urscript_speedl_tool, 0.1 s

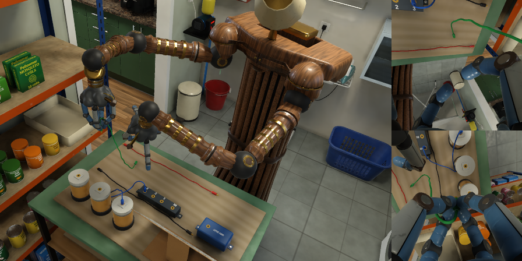R -304 905 1051, 4 99 -16, -100 3 -4, 7, tips 0 -14 178, 14 0 178, 0 12 179, -13 0 180. L -142 1004 1101, -16 88 44, -94 0 -35, 28, tips 0 24 163, 146 0 157, 0 -24 163, -144 0 159. Base. Camera 1364, 7 65 76, 99 -11 0

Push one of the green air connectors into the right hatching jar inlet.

speedl(in_tool([0.028, 0.141, 0.184, -0.12, -0.21, 0.64]), a=5) # right
rq_move(255) # right
set_thumb([0.000, 0.000, 0.000]) # right
set_index([0.000, 0.000, 0.000]) # right
set_middle([0.000, 0.000, 0.000]) # right
set_ring([0.000, 0.000, 0.000]) # right
speedl(in_tool([0.000, 0.000, 0.000, 0.00, 0.00, 0.00]), a=5) # left
rq_move(219) # left
set_thumb([0.000, 0.000, 0.000]) # left
set_index([0.000, 0.000, 0.000]) # left
set_middle([0.000, 0.000, 0.000]) # left
set_ring([0.000, 0.000, 0.000]) # left
set_base([0.000, 0.000, 0.00])
